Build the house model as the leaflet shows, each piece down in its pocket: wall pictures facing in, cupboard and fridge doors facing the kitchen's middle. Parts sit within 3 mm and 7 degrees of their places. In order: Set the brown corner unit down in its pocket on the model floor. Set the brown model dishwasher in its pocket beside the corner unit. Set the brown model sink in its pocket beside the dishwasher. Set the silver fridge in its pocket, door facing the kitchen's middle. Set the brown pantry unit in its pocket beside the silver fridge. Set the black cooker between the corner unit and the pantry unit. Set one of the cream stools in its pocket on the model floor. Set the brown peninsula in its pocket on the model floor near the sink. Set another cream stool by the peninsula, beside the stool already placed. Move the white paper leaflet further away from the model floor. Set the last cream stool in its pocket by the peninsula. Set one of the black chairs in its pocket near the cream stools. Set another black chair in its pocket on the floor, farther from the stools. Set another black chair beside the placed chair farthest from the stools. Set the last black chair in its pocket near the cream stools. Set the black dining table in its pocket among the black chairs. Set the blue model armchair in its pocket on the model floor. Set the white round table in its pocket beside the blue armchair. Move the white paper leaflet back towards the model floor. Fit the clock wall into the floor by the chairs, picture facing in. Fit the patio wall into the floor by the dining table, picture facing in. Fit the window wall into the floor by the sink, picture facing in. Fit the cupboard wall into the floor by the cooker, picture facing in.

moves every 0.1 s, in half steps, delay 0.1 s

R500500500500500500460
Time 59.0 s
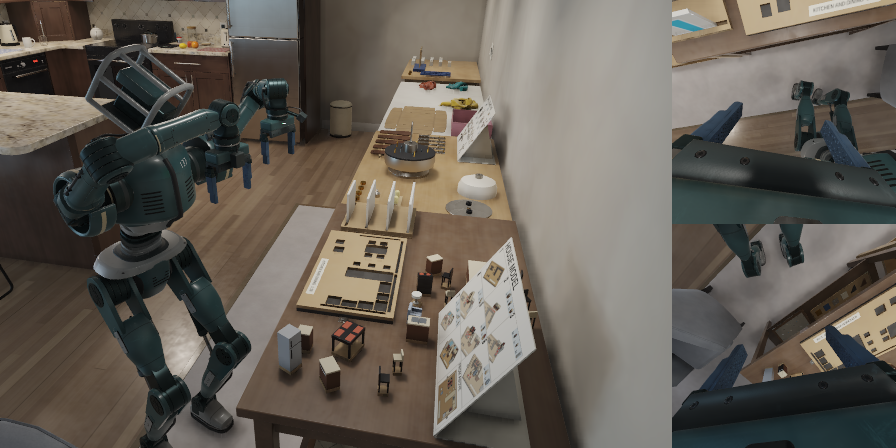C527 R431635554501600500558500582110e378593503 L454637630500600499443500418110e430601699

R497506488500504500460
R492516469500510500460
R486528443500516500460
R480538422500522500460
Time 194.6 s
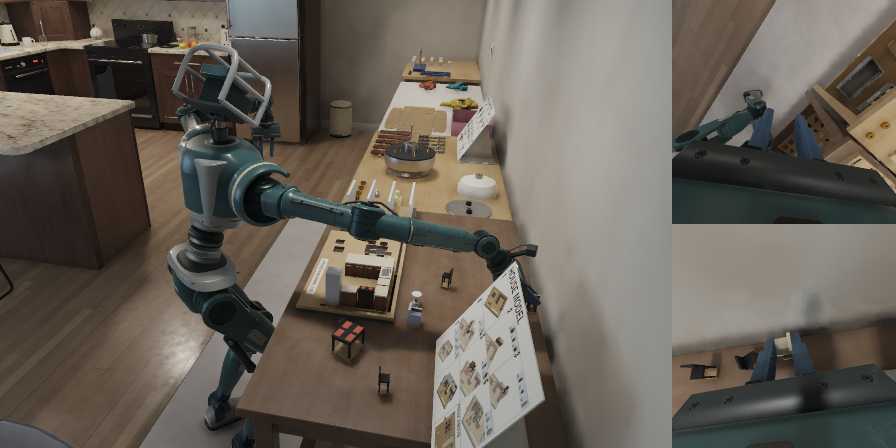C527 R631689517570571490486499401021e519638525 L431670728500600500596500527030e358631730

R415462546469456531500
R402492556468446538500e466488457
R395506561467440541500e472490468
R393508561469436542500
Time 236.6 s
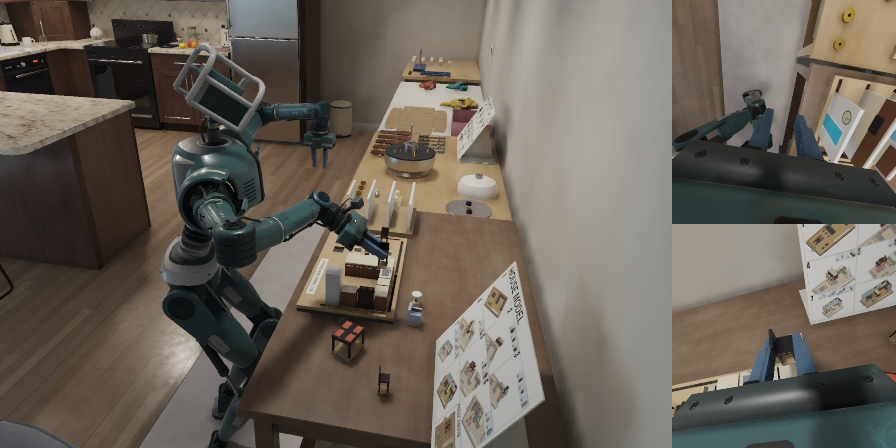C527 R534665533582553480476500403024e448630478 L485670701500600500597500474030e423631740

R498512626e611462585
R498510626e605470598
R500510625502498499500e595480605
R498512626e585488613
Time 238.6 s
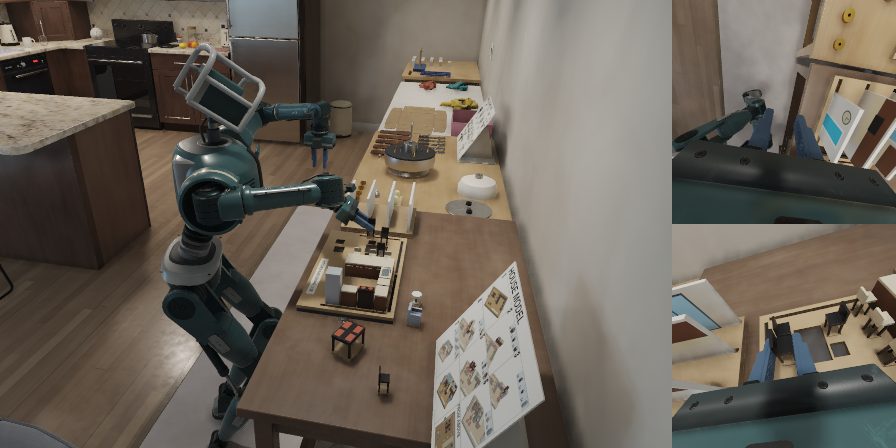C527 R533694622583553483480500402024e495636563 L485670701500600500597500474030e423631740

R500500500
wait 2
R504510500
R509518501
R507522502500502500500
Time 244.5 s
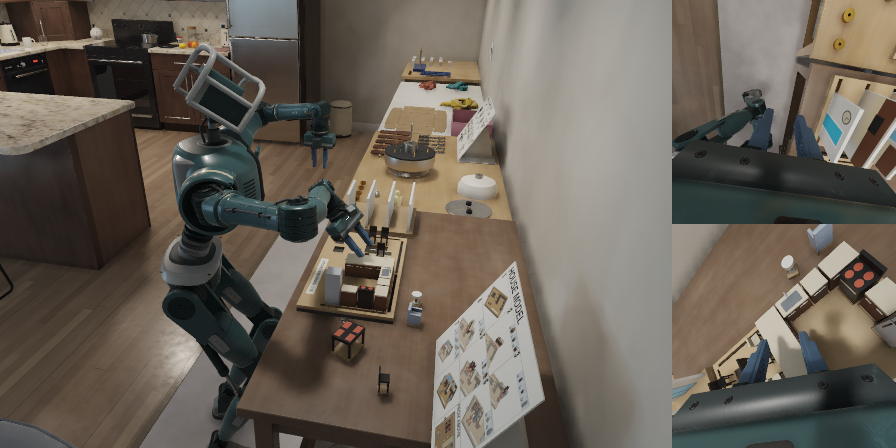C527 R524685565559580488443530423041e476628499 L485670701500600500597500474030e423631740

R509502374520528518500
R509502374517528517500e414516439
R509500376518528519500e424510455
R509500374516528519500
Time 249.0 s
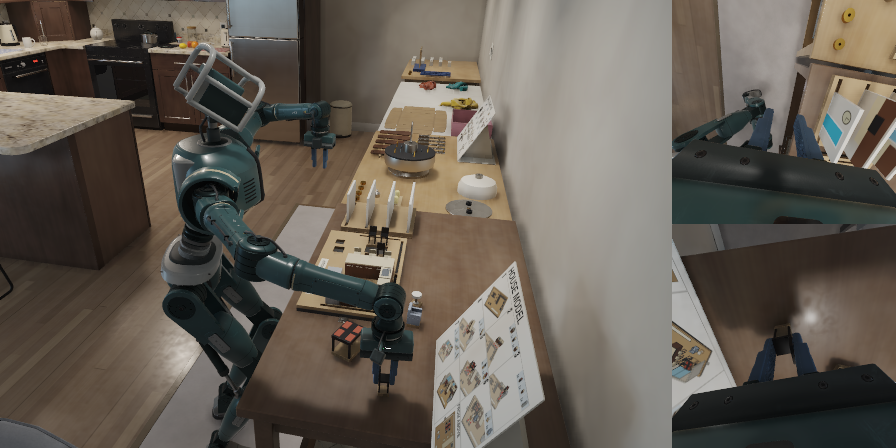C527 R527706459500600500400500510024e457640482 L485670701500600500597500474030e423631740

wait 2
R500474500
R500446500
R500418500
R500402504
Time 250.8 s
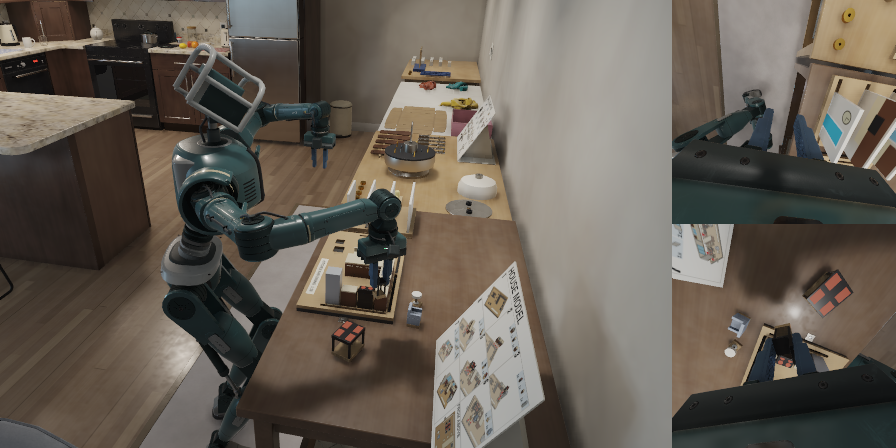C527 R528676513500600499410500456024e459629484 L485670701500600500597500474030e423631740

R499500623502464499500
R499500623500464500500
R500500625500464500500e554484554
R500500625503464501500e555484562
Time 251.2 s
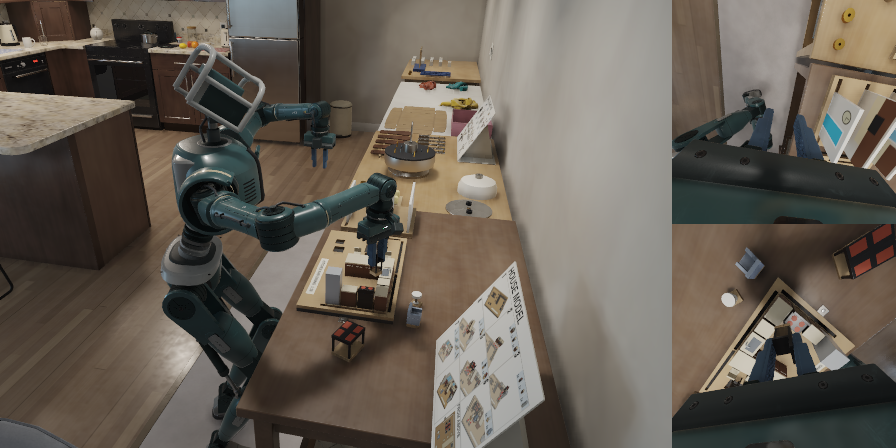C527 R528676539500600499425499434024e470627493 L485670701500600500597500474030e423631740

R498500621503462501500e552484568
R499500623502462499500e553490576
R499500623500464500500
R499502623500464500500
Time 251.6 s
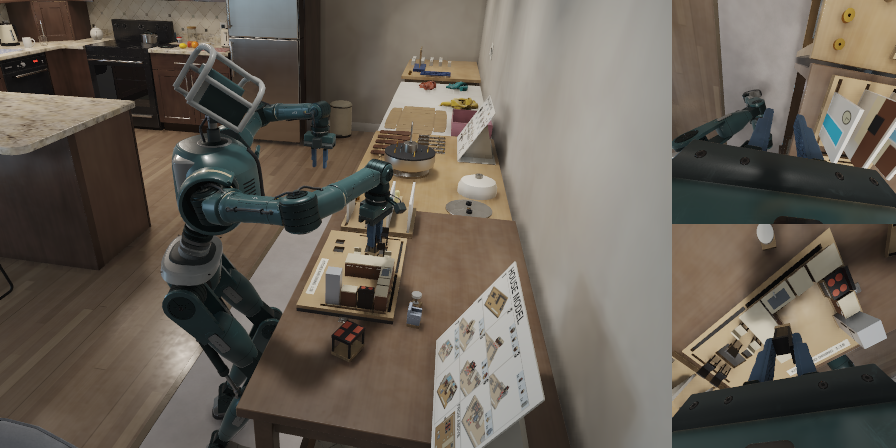C527 R528676562499600500443500418024e482623507 L485670701500600500597500474030e423631740

R500502620502464499500
R500506616502466499500
R500524599502472499500
R499544574502478499500
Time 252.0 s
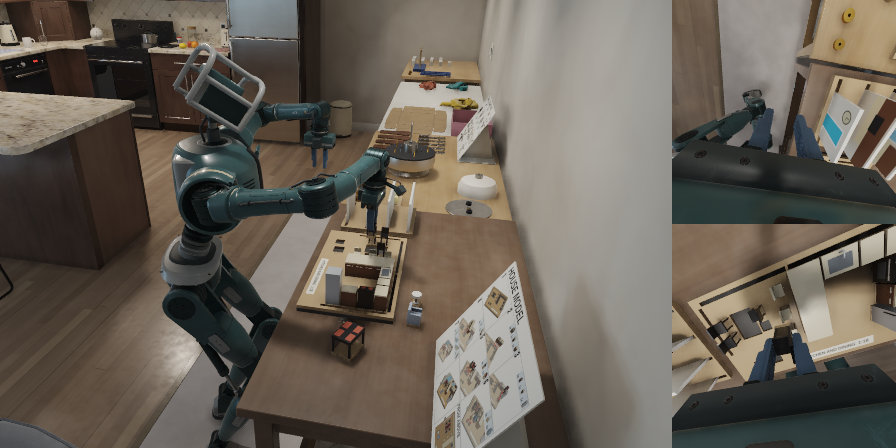C527 R528676591499600500470500405024e491623527 L485670701500600500597500474030e423631740

R499560541502488499500
R500564515
R501560502
R500550500
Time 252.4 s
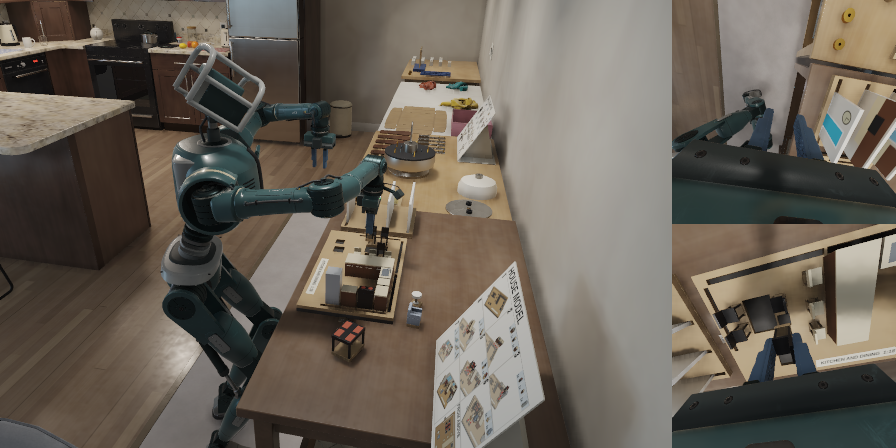C527 R528687601499600500480500402024e494629535 L485670701500600500597500474030e423631740

R500530500
hold
hold
hold
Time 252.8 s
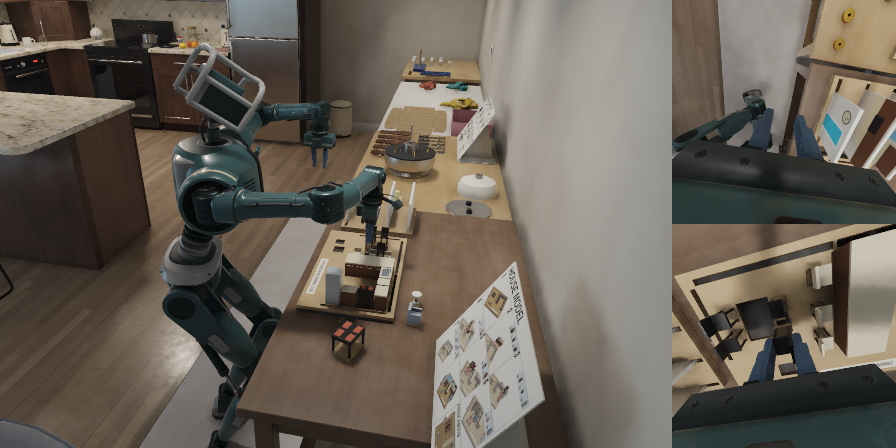C527 R528695602499600500480500402024e495633535 L485670701500600500597500474030e423631740

hold
R499512498
R499524498
R499526498
R499520498
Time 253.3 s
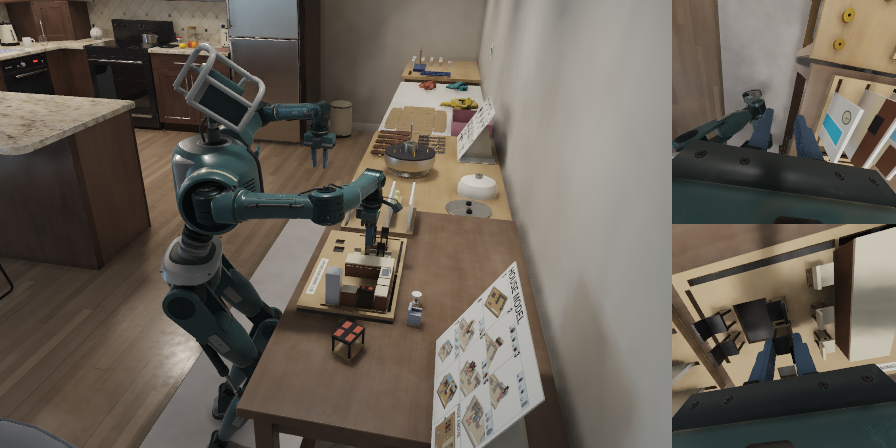C527 R528698601499600500480500402024e495634535 L485670701500600500597500474030e423631740

R499516498499500498500
R500514500
R500516500
R498518501
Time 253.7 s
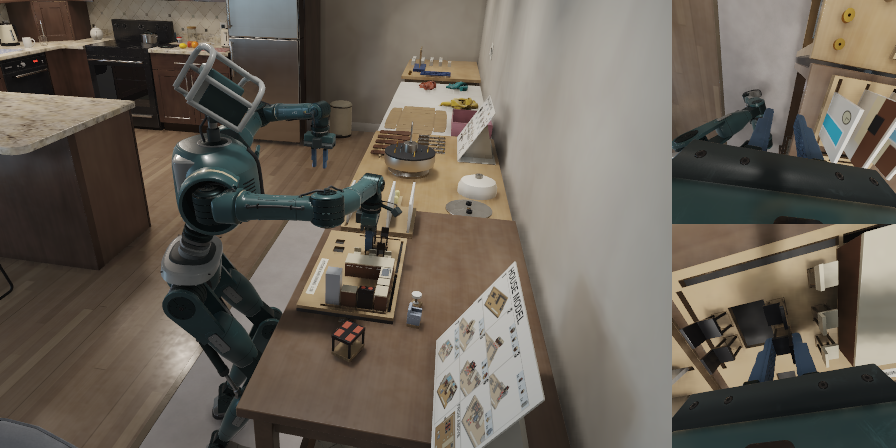C527 R528700601500600500480500402024e495635535 L485670701500600500597500474030e423631740

R500518500
hold
hold
hold
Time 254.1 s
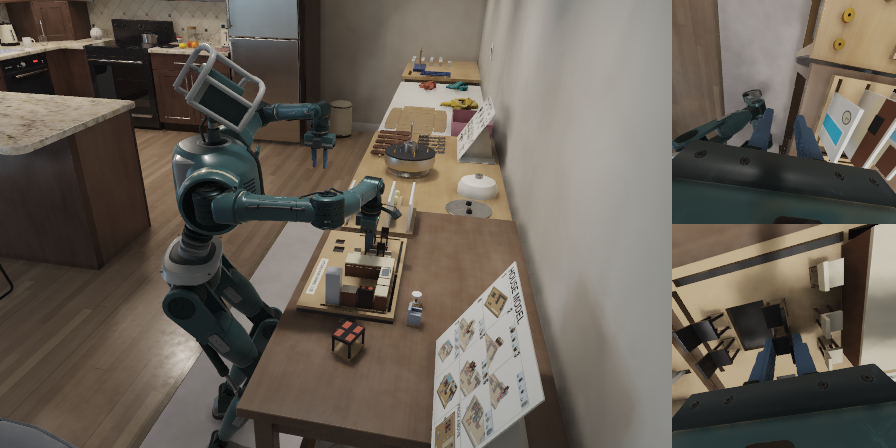C527 R528703601500600500480500402024e495637535 L485670701500600500597500474030e423631740

hold
R500504500
hold
R500506500
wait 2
R499506498498500501512
hold
R500504500
hold
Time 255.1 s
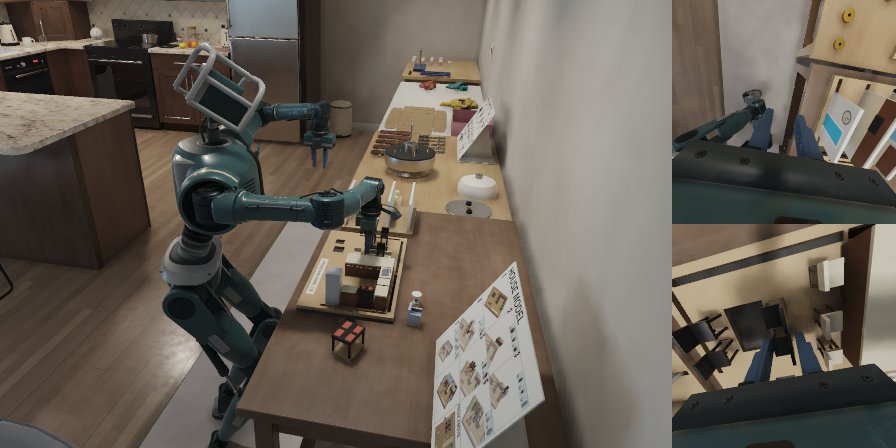C527 R528704601500600500480500402036e495637535 L485670701500600500597500474030e423631740

hold
hold
R500484500
R500468500
R500454500
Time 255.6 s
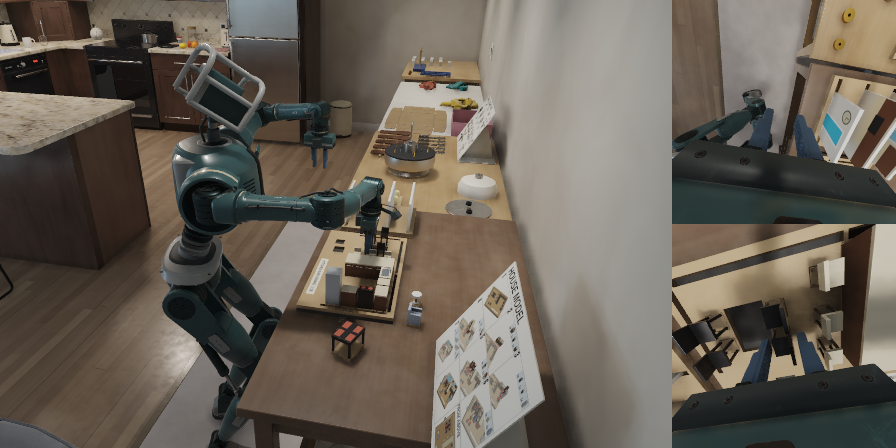C527 R528703601500600499480499402036e495636535 L485670701500600500597500474030e423631740

R500450500
R502454499
R500466500
R500480500
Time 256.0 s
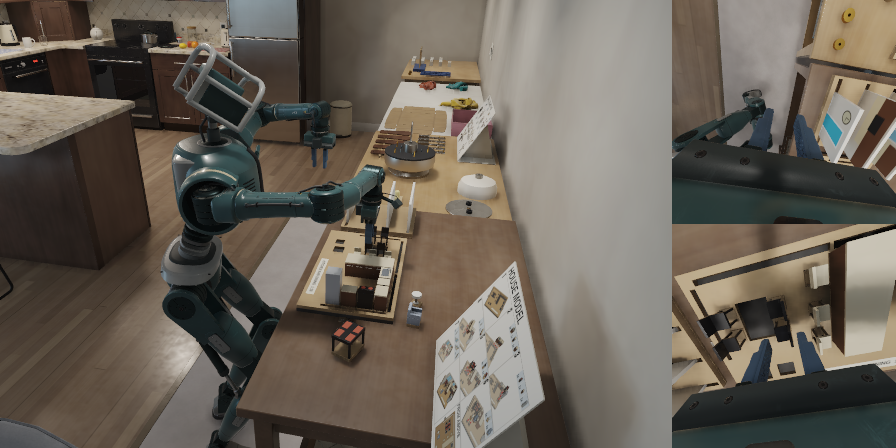C527 R528694601500600500480500402036e494632535 L485670701500600500597500474030e423631740

hold
hold
hold
R495500476500502500540e493490477
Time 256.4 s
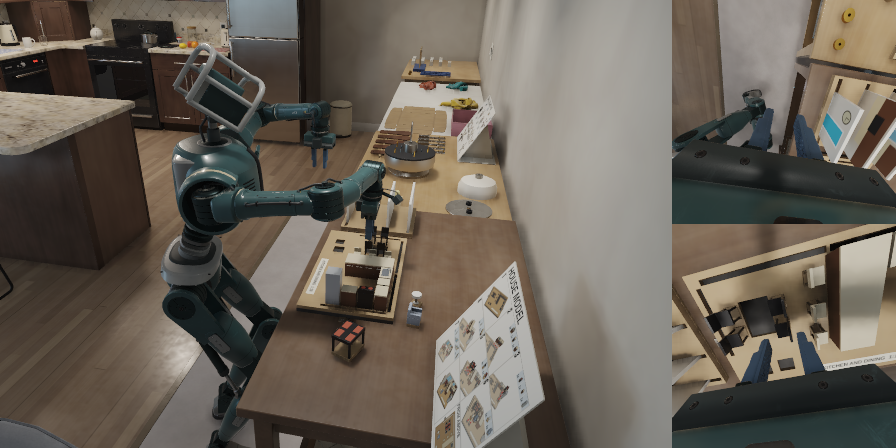C527 R528690601500600500480500402036e494630535 L485670701500600500597500474030e423631740

R491498450500504500540
R488492419502508499540
R486492398500510500539
R483492386500512500500
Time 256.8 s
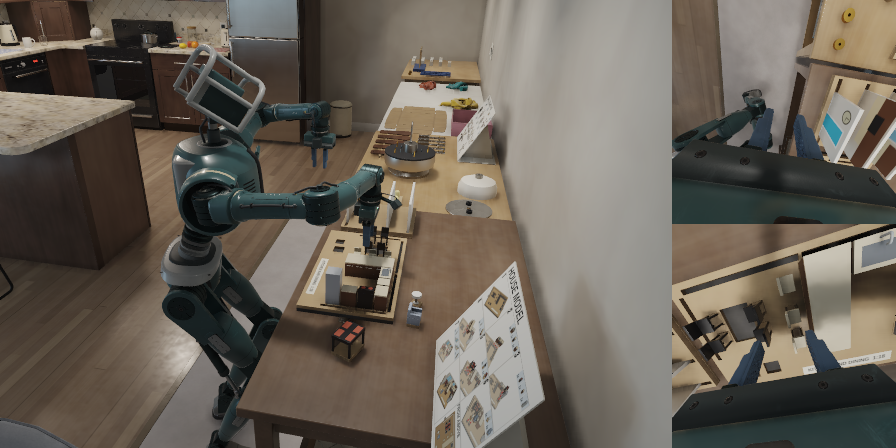C527 R526689589500600500475500403063e492629526 L485670701500600500597500474030e423631740

R482492383501512502500
R482492383499512503500
R482490383498512501500
R482490383498512501500
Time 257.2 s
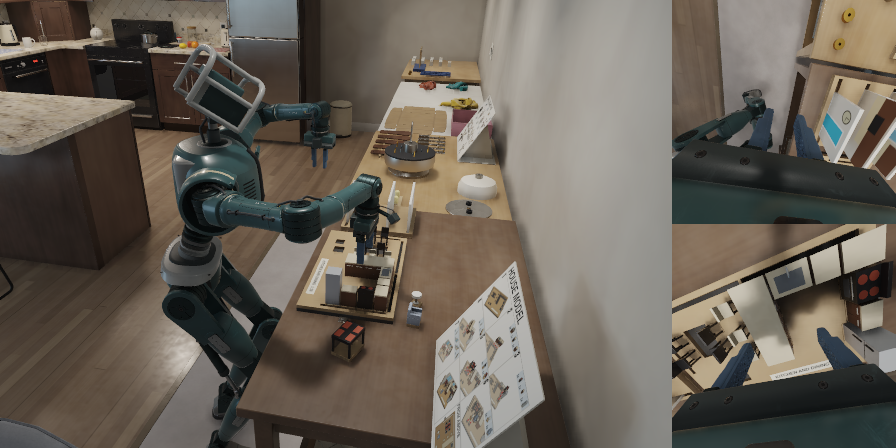C527 R522688567500600500468500405088e481629505 L485670701500600500597500474030e423631740

R481490381500512500500e427504423
R481492381500512500500e424502431
R482492383500512500500
R482492383498512501500
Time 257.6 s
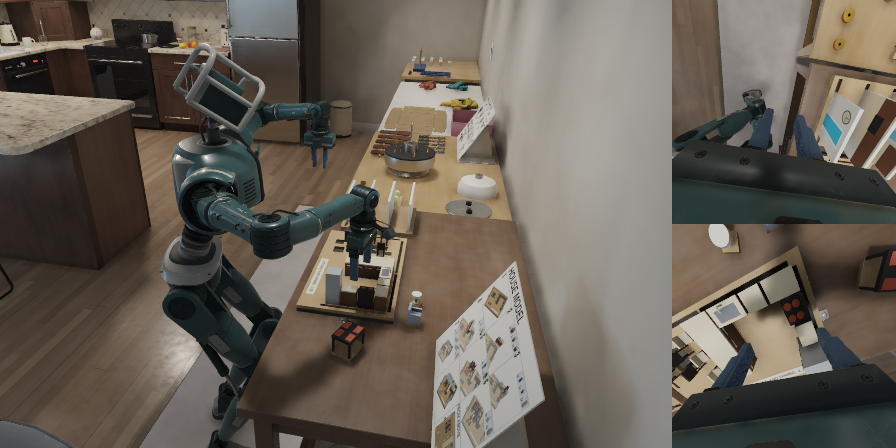C527 R517686539500600501459501409088e465630488 L485670701500600500597500474030e423631740

R482490383498512501500
R481490381498512501500
R484492382500512500500
R484494388500512500500
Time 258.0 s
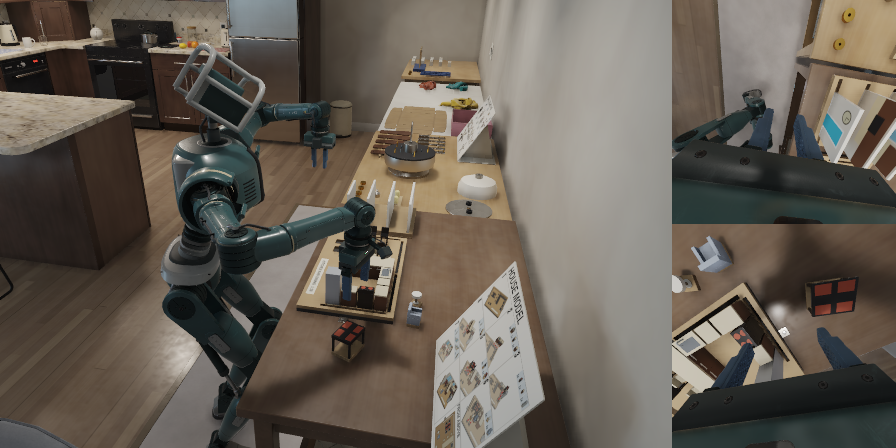C527 R513684514500600500451500413088e450634479 L485670701500600500597500474030e423631740

R483496397498512501500
R488506425498508501500
R492516454
R498514479499502498500
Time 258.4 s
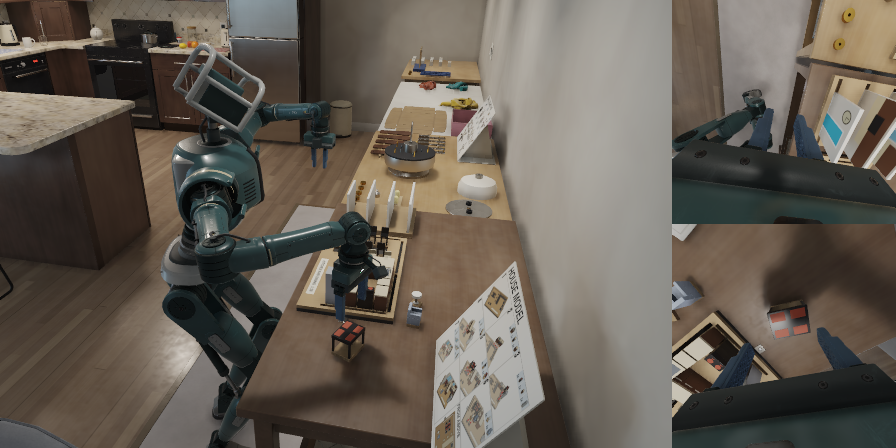C527 R510684495500600500445500417088e439637475 L485670701500600500597500474030e423631740

hold
R500500500
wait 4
R501500502
hold
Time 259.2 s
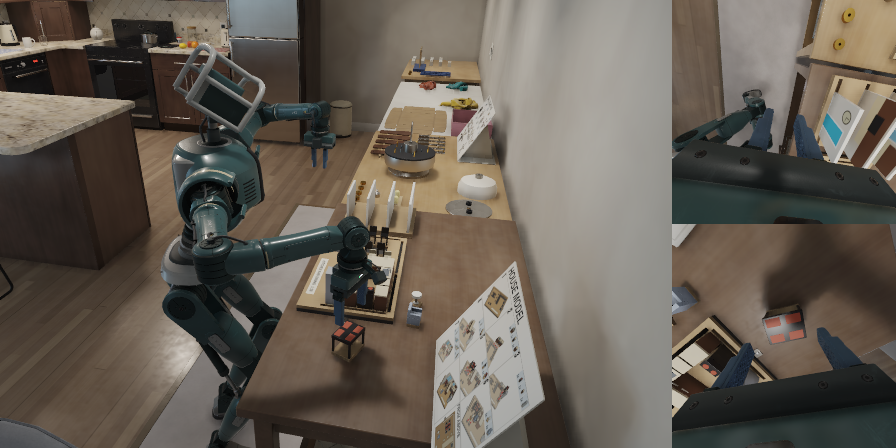C527 R510685493500600500444500417088e437637474 L485670701500600500597500474030e423631740

hold
hold
R498524501
R496546501
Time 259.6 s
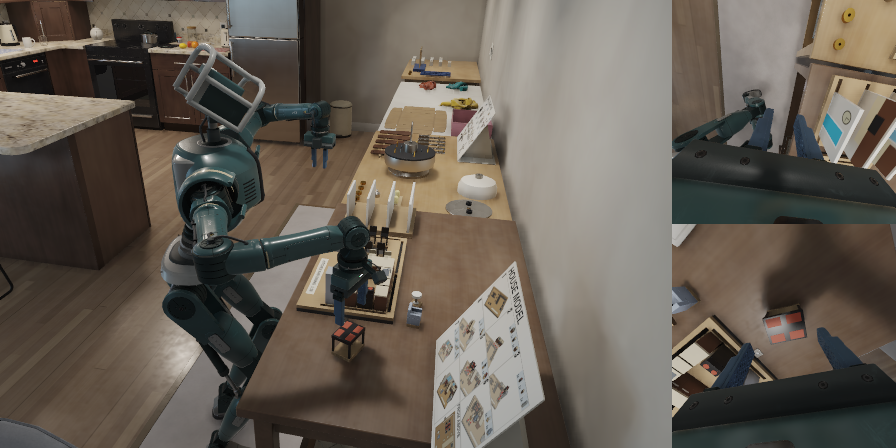C527 R510686493501600500444500417088e437637474 L485670701500600500597500474030e423631740

R496560501501498502500
R496562501
R496558501
R498550501
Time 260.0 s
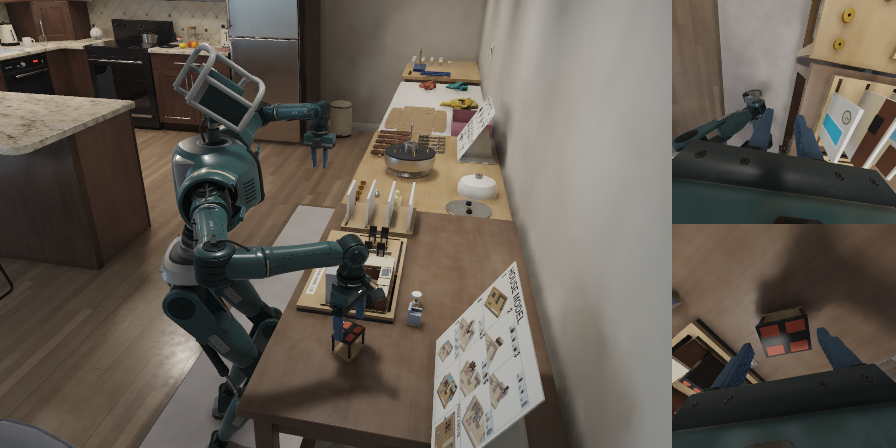C527 R509698494499600500445500416088e437639474 L485670701500600500597500474030e423631740

R500530500
hold
hold
hold
R500500500500500500494
